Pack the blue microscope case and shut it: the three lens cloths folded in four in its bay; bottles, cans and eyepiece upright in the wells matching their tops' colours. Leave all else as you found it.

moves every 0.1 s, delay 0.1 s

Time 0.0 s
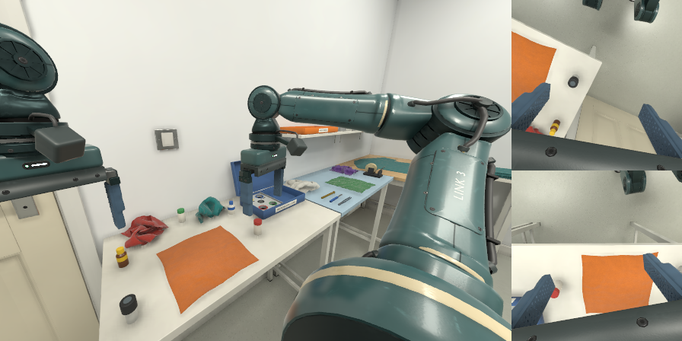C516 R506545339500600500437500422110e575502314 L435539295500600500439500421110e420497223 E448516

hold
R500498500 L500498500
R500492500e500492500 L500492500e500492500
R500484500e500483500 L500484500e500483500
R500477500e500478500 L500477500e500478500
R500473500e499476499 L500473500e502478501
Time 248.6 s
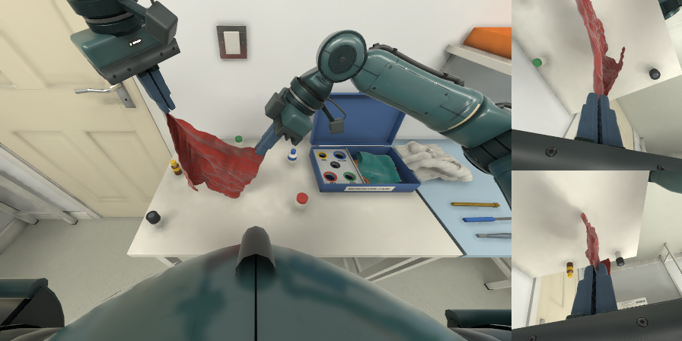C548 R503561321453588498502499400002e597537299 L456540324502599517440515421001e391511286 E500548

R505492498500501489500 L496508495496485499500
R505492497500500488500 L497508495496485499500
R504491497501500488500 L497509494496485499500
R504491498501500488500 L497509494496485499500
R504491498500500488500 L497509494496484499500
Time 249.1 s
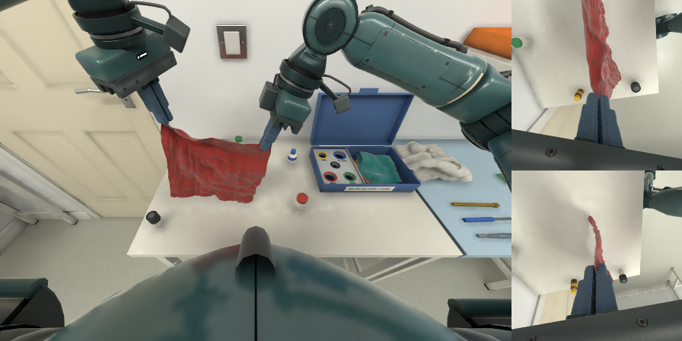C548 R505557320471596500501500400002e590528302 L455544321500599511462510408001e390512285 E500548

R504491498500500488500 L497509495495484499500
R503491498500500488500 L498510495495485499500
R503491498500500488500 L499509495496485500500
R502492498500500489500e487481501 L499508495496486500500
R502493498501500491500e489480499 L499507495497488499500e498496496
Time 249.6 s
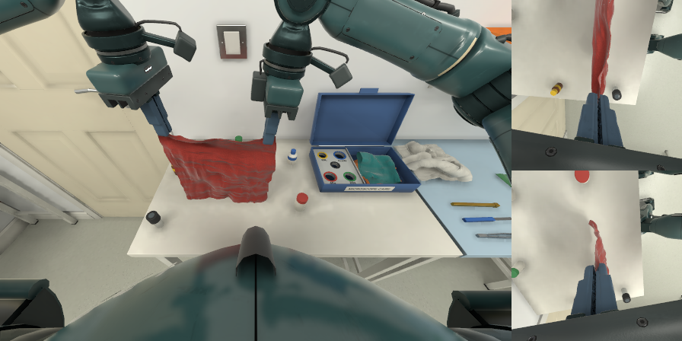C548 R506552319492600500500500400002e581518304 L454549319499600503490503401001e389513285 E500548

R502494498501501493500e492483499 L499506496497491499500e498492494
R501496499500500495500e494487499 L500504497498494500500e499493496
L500502499499497500500
L500501500500499500500
hold
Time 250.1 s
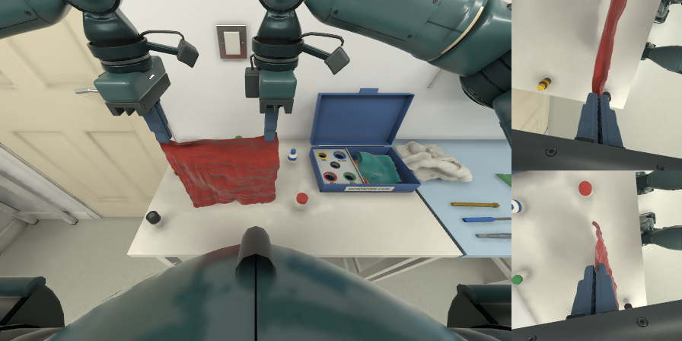C548 R507550319500600500500500400002e579513304 L454551317500600500499500400001e388511284 E500548

hold
hold
hold
hold
hold
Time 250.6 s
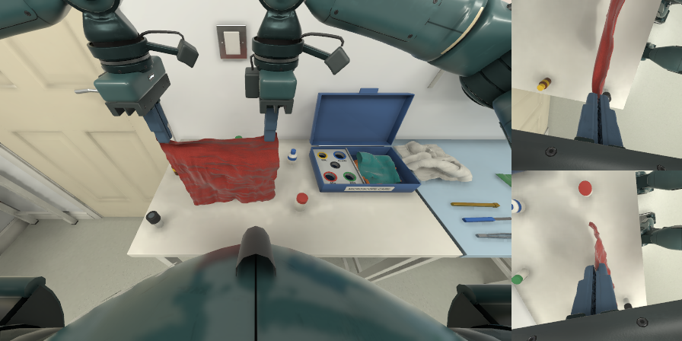C548 R507550319500600500500500400002e579513304 L454551317500600500499500400001e388511284 E500548

hold
hold
hold
hold
hold
R500502500 L500502501500500497500
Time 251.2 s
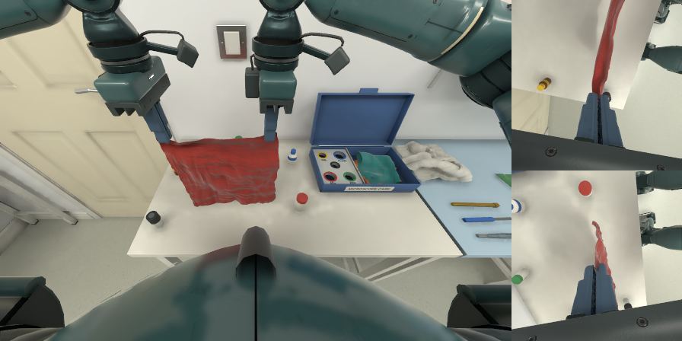C548 R507550319500600500500500400002e579513304 L454551317500600500499500400001e388511284 E500548

R501505501 L501505502500500493500
R502509502 L502508502500500489500
R502511503 L503511503500500486500
R502512505 L502512504500500485500
R502513506 L502513506500500487500
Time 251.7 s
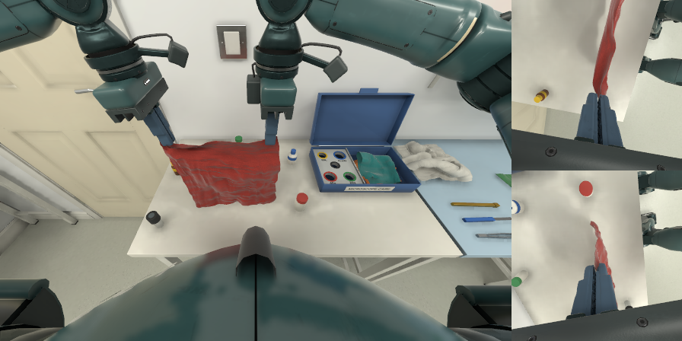C548 R508554320500600500500500400002e580516304 L454555319518598500499500400001e382518279 E500548

R501513509 L501513509500500490500
R501513512 L501513511500500492500
R500514513 L500513513500499494500
R499513513 L500513514500499496500
R500512514500501500500 L500512514500500498500
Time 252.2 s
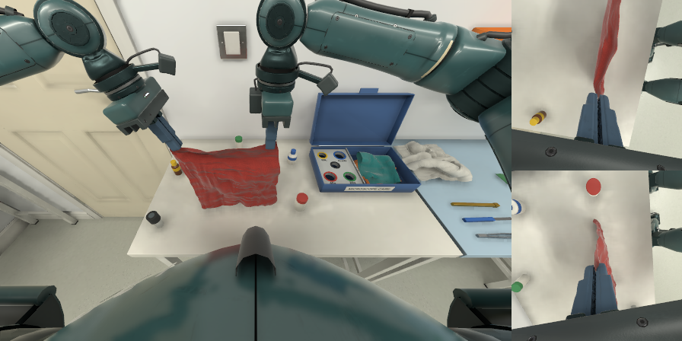C548 R508561325500600500500500400002e579520305 L455562324533594500500500400001e380524278 E500548

R500512515 L500512515
R500511515 L501511515
R499511515 L501511515
R500512514 L500512514
R500513514e497502501 L500513514
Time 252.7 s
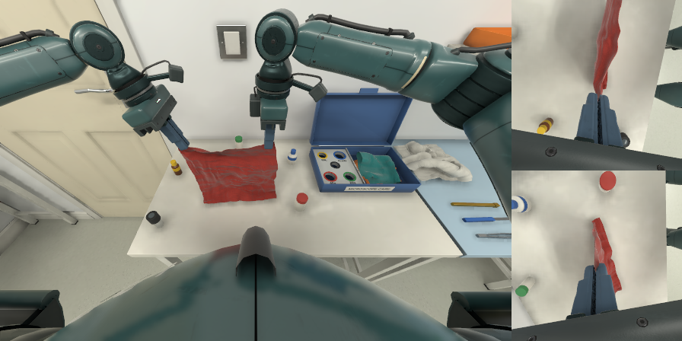C548 R508568334500600500500500400002e578524306 L455569333534594500499500400001e382526282 E500548

R500513514e497503501 L500513513e505501506
R500513514 L500512514
R500513513 L500512514
R499513513 L500513513
R499513513 L500514513
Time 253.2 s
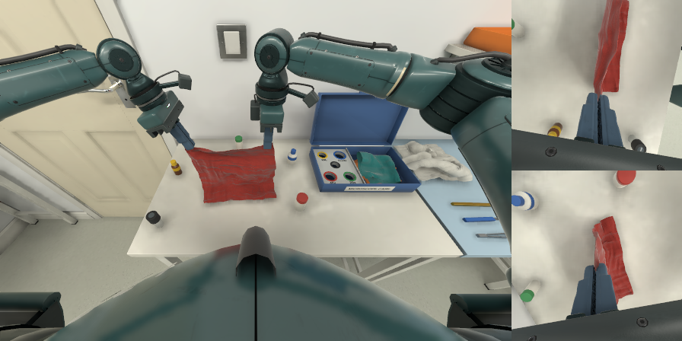C548 R508574340500600500500500400002e575526307 L455575339534594500499500400001e385528285 E500548

R500513514 L500514514
R500514514 L500513514
R500514513 L500513513
R500513513 L501513513
R500513514 L500513514
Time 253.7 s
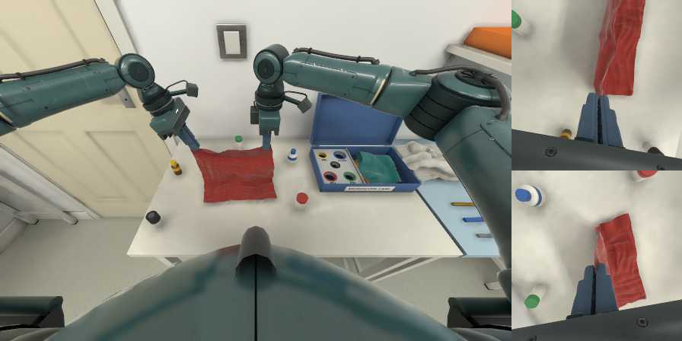C548 R508582348500600500500500400002e572530309 L455583347534594500499500400001e389531289 E500548

R500513514 L500513514
R500513513 L500512513
R500512512 L500511512
R500510510 L500510511
R499508507 L500508508
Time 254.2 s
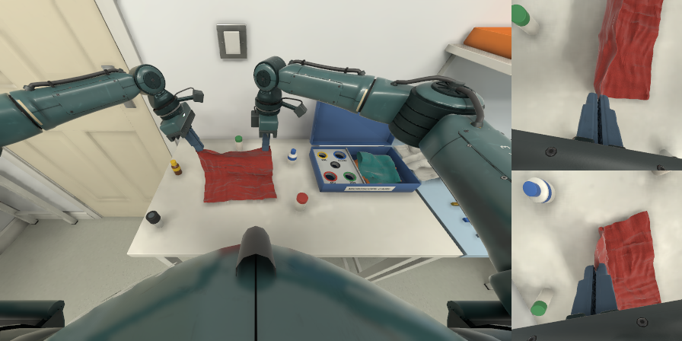C548 R508588355500600500500500400002e568534309 L455589354534594500499500400001e393534293 E500548

R500505505 L500505505
R500503503 L500502503
hold
R500500500
hold
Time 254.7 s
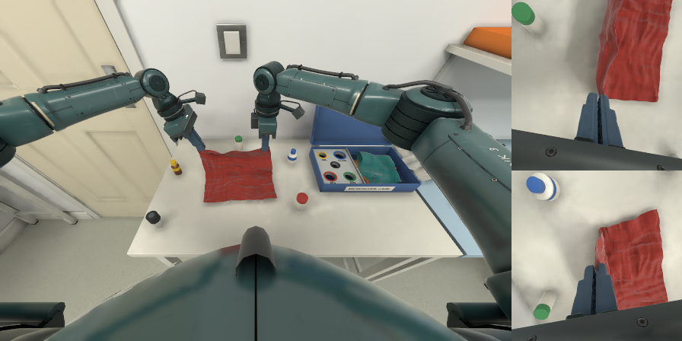C548 R508590356500600500500500400002e567535309 L455591356534594500499500400001e394535294 E500548

hold
hold
R501501500502499500500 L501502497501498500500
R503503499503497501500 L503504494503497500500
R506506498505496501500 L505506490505496500500
R507508497506496500500e516499497 L505508488506495500500e488498490
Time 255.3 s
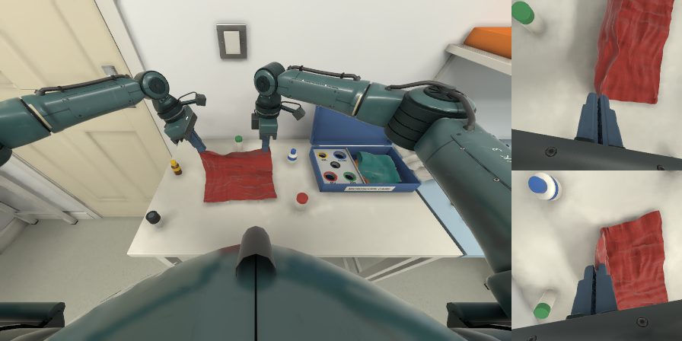C548 R509591356500600503503503400002e570535309 L456592354534594504502503400001e392535292 E500548

R505509493507497500500 L504510487506497500500
R502510489507499501500 L503510487507499500500
R502511487507500501500 L502511487507500500500
R502511487507500500500 L501511487507499501500
R502511487507500500500 L501511487507499501500
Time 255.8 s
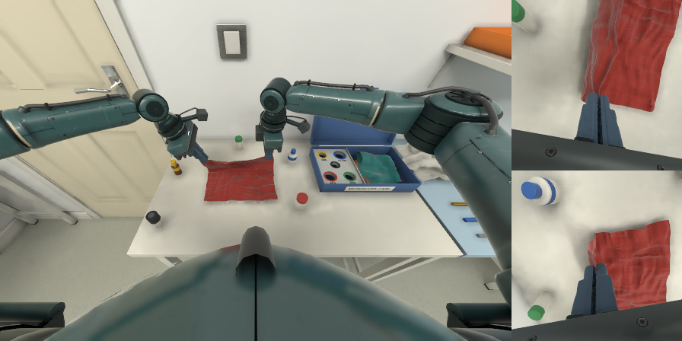C548 R511597351499598517506517402002e579536307 L458598346533593518507517402001e385536286 E500548

R501511488507500501500 L501512488507500501500
R502511488506500501500 L501511488507500501500
R502511487506500500500 L502511487507500501500
R502511487507500500500 L501511487507500501500
R501511487508500500500 L501511488507500501500
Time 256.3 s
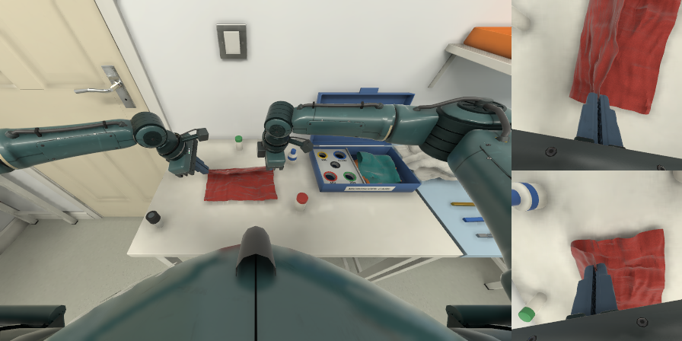C548 R512603345498596528506528404002e584539305 L458603340531591529506529404001e381538281 E500548

R502511488507500501500 L501512488507500500500
R502512488507500501500 L502511487507500500500
R502512487507500500500 L501511487507499501500
R502511487507500500500e504504498 L501511488507499501500
R502511488507500501500 L502511488507500501500
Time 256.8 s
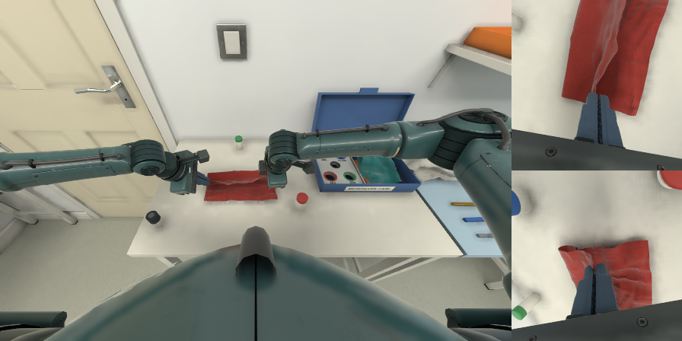C548 R513609338497591541506541409002e587542303 L459609334529586541506541409001e379542277 E500548

R501511488507500501500 L502511488507500501500e497515492
R501510489506501500500 L501510489506500501500e497521489
R501509490505501500500 L501508490506500500500e497522487
R501507492504500500500 L501506493505500500500e498518489
R501505495503500500500 L500505495e500512493
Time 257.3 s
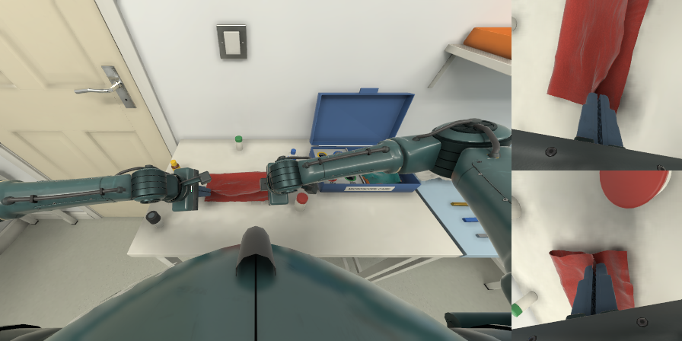C548 R514615332497586552505552415002e588546303 L460615327528581551505552415001e377552272 E500548

L500502498501500500500e500506496
R500501499 Le500502499
L500500500
hold
hold
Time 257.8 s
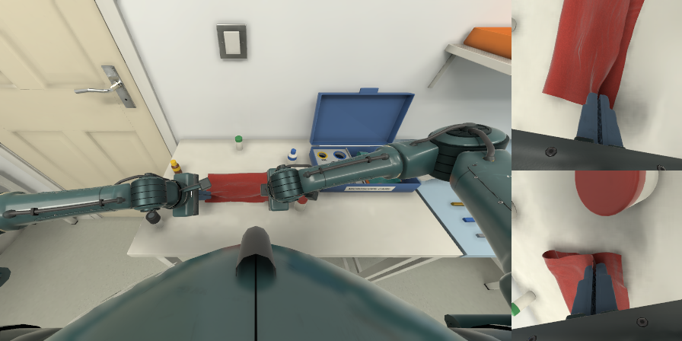C548 R514615331497585553505553415002e588547302 L460615327528581552505553415001e377553271 E500548

hold
R500499500500500500516 L500500500500500501516
hold
L500499500e500505497
Le499503497
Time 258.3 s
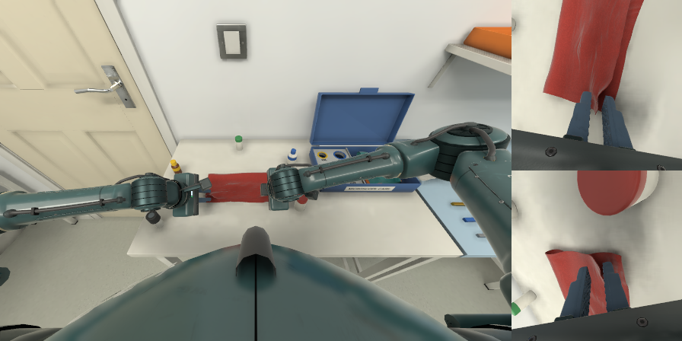C548 R514615331497585553505553415018e588547302 L460615327528581552505553415017e377554270 E500548

R500500500
hold
R500497499 L499498499e499504496
R500494497 L498494497e497504493
R501491495501500500503 L497492494500500500503e496503491
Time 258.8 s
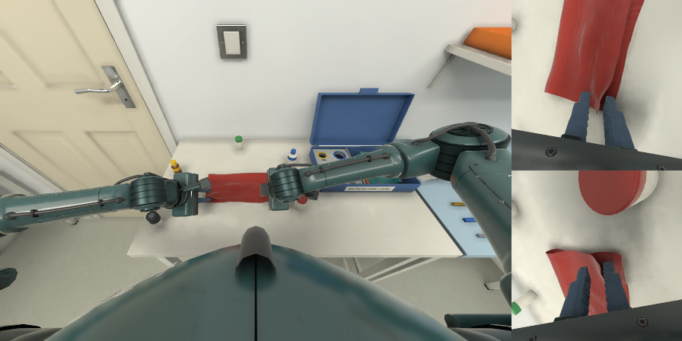C548 R514614331497585553505553415018e588546302 L459614326528581552505553415017e377555269 E500548

R501488493 L497489493e495501490
R501485492 L496487492500500500503e494498490
R501483491 L495484491
R501483491499500500503 L495483491
R501482493 L496482492
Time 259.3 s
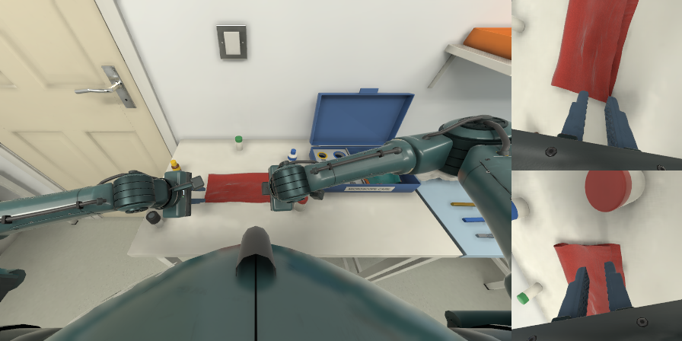C548 R514605326496585553505553415024e589542302 L457606321528581552505553415022e373553264 E500548

R500485495 L497486495
L499493498
hold
hold
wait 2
R498499501499503500503 L498498502501502502503
